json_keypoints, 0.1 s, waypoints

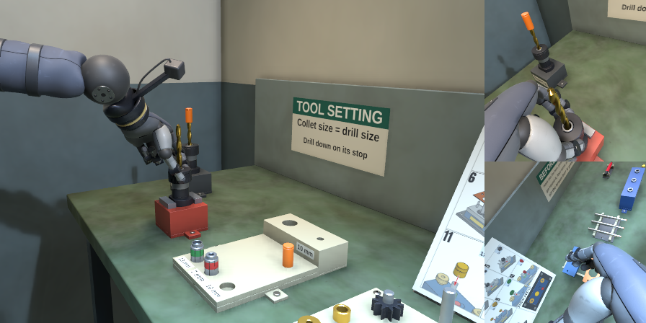R 470 -227 1219, 65 38 -66, 18 -92 -35, 96, tips 15 -12 123, 21 106 124, 4 106 125, -13 107 122, -28 104 102. L 487 525 967, 33 -22 -92, -55 -84 0, 32, tips 20 -22 125, 25 -69 125, 6 -69 125, -10 -40 59, -21 -39 53. Camera 172 -138 1169, 55 80 -24, 82 -57 1
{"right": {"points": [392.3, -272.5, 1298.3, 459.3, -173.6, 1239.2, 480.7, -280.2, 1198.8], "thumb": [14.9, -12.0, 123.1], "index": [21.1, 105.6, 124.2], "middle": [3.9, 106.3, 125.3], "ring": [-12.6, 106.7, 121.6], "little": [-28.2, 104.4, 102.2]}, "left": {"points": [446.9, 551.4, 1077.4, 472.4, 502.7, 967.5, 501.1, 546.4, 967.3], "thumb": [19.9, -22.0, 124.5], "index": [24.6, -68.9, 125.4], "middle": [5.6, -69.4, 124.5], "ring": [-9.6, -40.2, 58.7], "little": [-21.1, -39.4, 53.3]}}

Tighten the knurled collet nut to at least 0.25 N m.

{"right": {"points": [392.1, -272.9, 1298.2, 459.1, -174.0, 1239.1, 480.5, -280.6, 1198.8]}, "left": {"points": [453.3, 560.4, 1078.8, 473.6, 512.0, 969.4, 500.3, 537.6, 969.3], "thumb": [14.4, -59.5, 109.6], "index": [21.8, -50.3, 119.5], "middle": [6.1, -54.1, 119.0], "ring": [-9.6, -40.8, 57.4], "little": [-20.9, -39.8, 52.7]}}
